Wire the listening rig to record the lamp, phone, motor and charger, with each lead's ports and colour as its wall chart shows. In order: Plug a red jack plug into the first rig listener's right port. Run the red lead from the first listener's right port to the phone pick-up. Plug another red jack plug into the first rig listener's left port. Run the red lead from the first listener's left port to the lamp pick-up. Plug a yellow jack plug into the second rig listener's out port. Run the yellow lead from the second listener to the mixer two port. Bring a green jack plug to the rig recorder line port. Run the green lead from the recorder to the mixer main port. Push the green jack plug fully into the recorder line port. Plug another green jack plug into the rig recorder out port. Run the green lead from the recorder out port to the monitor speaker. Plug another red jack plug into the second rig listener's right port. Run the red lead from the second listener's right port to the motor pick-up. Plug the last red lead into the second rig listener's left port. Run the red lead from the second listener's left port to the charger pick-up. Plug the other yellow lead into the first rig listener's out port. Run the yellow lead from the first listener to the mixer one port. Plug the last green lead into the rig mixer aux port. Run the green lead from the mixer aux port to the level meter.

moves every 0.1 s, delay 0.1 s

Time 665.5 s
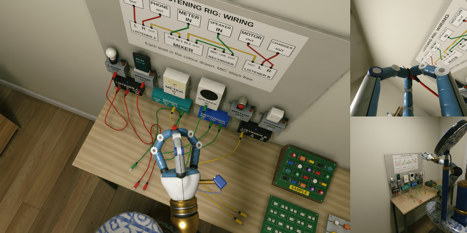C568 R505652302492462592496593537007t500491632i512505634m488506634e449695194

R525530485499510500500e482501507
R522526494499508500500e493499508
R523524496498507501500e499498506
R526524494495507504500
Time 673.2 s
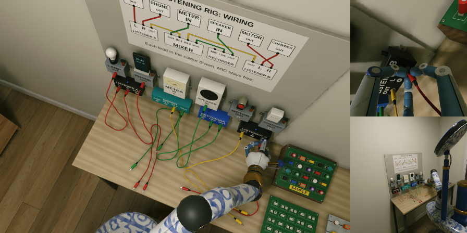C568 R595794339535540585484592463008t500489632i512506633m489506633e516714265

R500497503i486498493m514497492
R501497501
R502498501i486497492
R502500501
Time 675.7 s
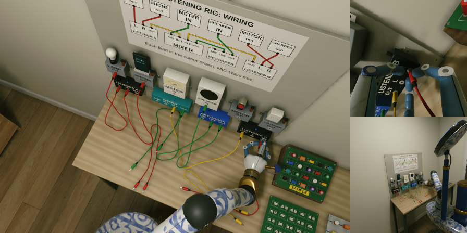C568 R595793340540516590493599486016t500482633i512510630m488509630e520720266

R498504495506498497500i497499499
R499503496504499498500m503499499
Ri498500499m502499500
R500500499
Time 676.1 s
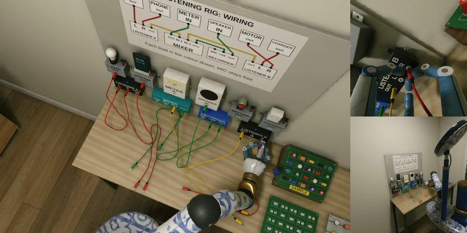C568 R594795338538507592497600493015t500482633i512509631m488508630e524724267

Ri499500500m501500500
Rm500501500
Ri500499500
R500500499i501499500m499501501
R500501498t500503500m499500501
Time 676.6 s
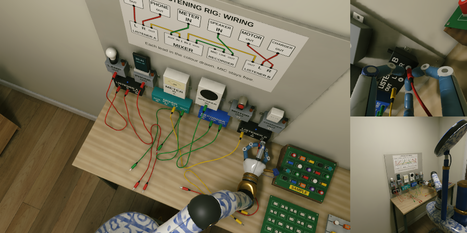C568 R594794338538507592497600493016t500482633i512509632m487508631e524724266

R500501498t500506500i501500501m499500501
R500500499i501500501m499500501
Rt500503500
Rt500504497i494496496m506496496
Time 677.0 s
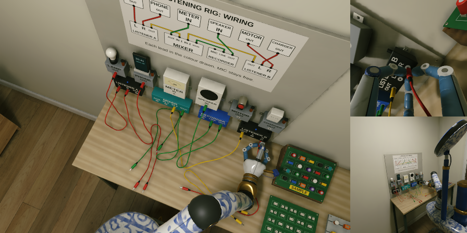C568 R594795338538507592497600493014t500487633i513508632m486508632e524724266

Rt500502500i498499500m502499500
Ri497498501m503498501
Rt500504498i495497497m506497497
Rt500510492i486492488m515491488
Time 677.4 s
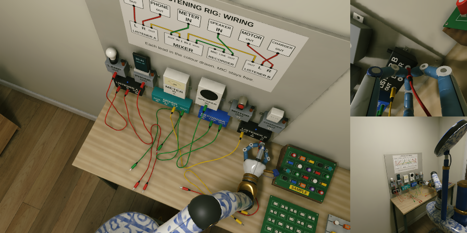C568 R594795337538507592497600493009t500490632i512507632m488507632e524724266

Rt500515487i480489480m520488480
R500500501t500513489i482490484m518490483
R502500504t500513490i483491485m517490484
R504500508i483491486
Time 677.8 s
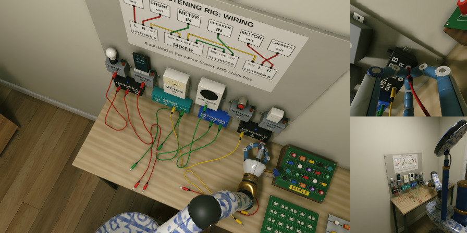C568 R594795338538507592497600494007t500491631i511506631m489507631e524724266

R505501511t500512491
R505501513t500512491i483490485m517489485
Rt500514489i481489483m519488483
Rm520488483
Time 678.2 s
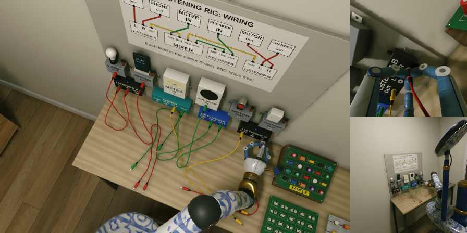C568 R595794339538507592497600493007t500491631i510506630m489507630e524725267

R501501502t500515489
R500501498i481489483
R499501498
hold
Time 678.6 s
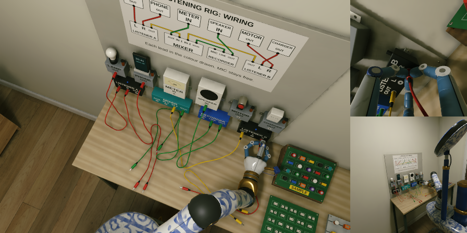C568 R595794340538507592497600494007t500491631i510505630m489507631e524725267

hold
Rt500508494i489494492m511493492
Rt500500499i499500500m501500500
Rt500499500i501500500m499500500
Rt500498500i501501500m499501500
Rt500498500i502501500m498501500
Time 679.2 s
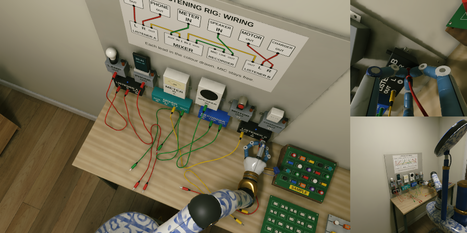C568 R595795340538507592497600493009t500489632i511505631m488507632e524725267

Rt500498500i502502500m498502500
Rt500496500i503503500m497503500
Rt500495500i502502500m498502500
Ri502501501
Ri501501502m499500501
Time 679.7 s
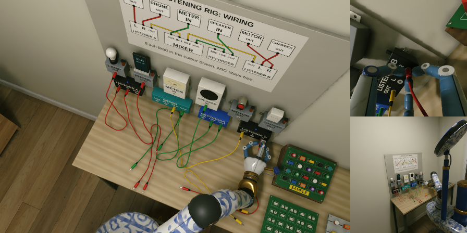C568 R595795340538507592497600493018t500483632i514508631m485509631e524725267

Rt500499501i501501501
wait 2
R498500494t500499500i501501500
R496499488t500498500i502501500m499501500
R494496484
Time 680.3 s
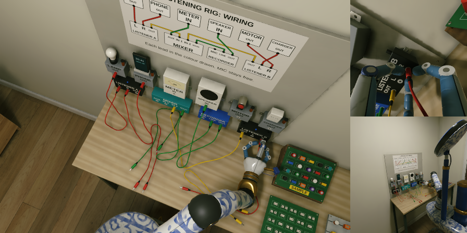C568 R595795339538507592497600493021t500482633i516509632m484509632e524725266

R492492482t500498500i502501500m498501500
R491490479
R489491476499499500500
R480497478497494498500
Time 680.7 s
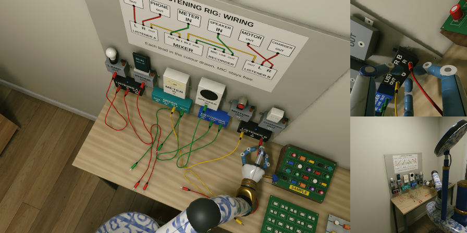C568 R592792331539507592497600493025t500479633i518510632m482510632e522720263

R470504480494489497500
R463507479490482495500
R459508477486476494500
R460508478484474493500e492490497
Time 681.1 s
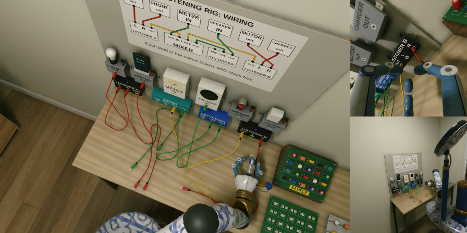C568 R579793321525514596503599484026t500479633i518510632m482510632e520714258

R462507480484473493500
R464508481483472493500
R466507481483472493500
R467506482483472493500
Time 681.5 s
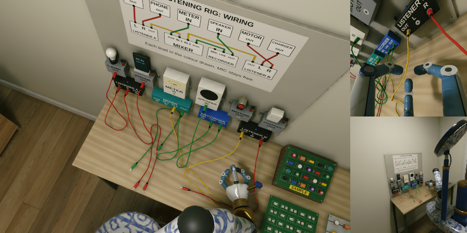C568 R561797312490537593523591466026t500479633i518510632m482511632e516710257

R467506483482472493500
R466507483482472493500
R465507483483472493500
R463507482483473493500
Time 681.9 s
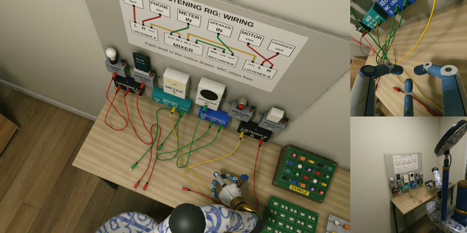C568 R545800304462560570548578459026t500479633i518510632m482511632e510706259

R461508481483473493500
R461511482484475493500
R464514483486478494500
R474517487490484496500
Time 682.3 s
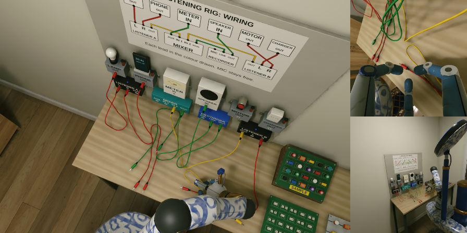C568 R528805295449578536570562465026t500479633i518510632m482511632e500701261

R485518493494490498500
R493512497497495499500
hold
hold
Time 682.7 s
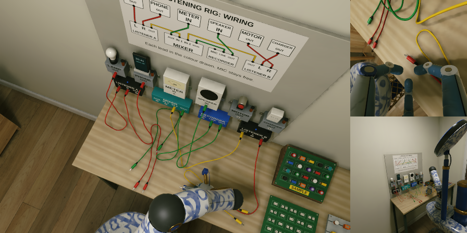C568 R520811290447583520578556472026t500479633i518510632m482510632e497701264

R500500500
R499501501499499500500
R493503507499497500500
R488506513500496500500
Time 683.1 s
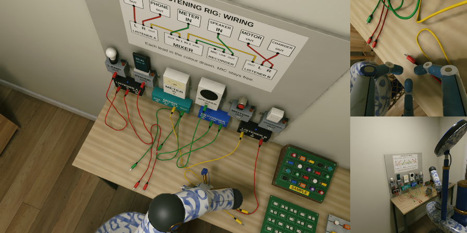C568 R519812290447583519578556472026t500479633i518510632m482510632e497702264

R489510513500497500500
R492512509500498500500
R496512505
R499511501
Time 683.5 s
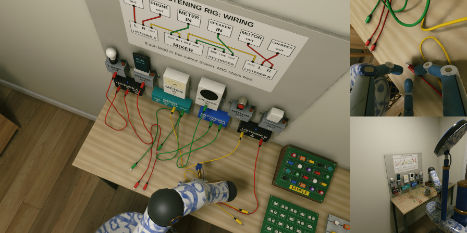C568 R515816295446583515579556476026t500479633i518510632m482510632e496703268

R500506500
Re498502503
hold
hold
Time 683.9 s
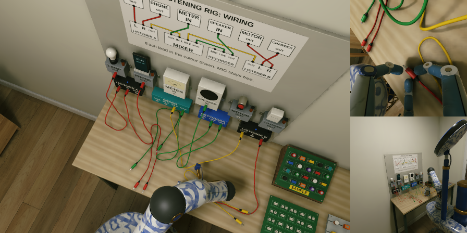C568 R514819296446583516579556476026t500479633i518510632m482510632e497705270

R500500500t500501500
R499503500t500506500i495497500m505497500
R499505501i492495500m509495500
R499504501t500505500i496498500m504498500
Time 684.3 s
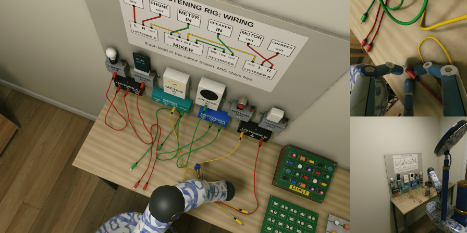C568 R514819296446583516579556476023t500481633i517510632m483510633e497705270

Rt500504500i496499501m504497500
Rt500504500i496500501m503499500
Rt500500499i498501499m502499499
Rt500503498i494498497m506497497
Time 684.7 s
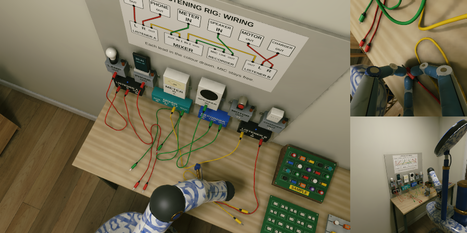C568 R515820296447583516579556476011t500487633i513506633m488506633e497706270

Rt500503498i493498496m507497496
Rt500504498m507497496
Ri492498496m508497495
Rt500503498i491497495m508496494
